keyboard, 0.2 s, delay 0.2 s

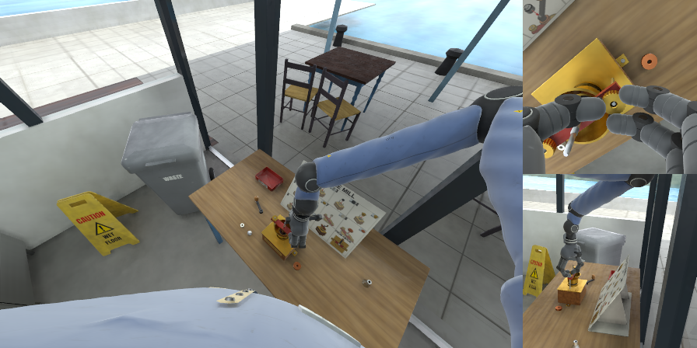R 136 783 313, -1 100 0, 5 1 -100, 6, tips 0 -16 157, 15 19 163, -15 8 156. Camera 958, 0 77 64, 100 0 0

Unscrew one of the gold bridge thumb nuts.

> r4 q1 x6
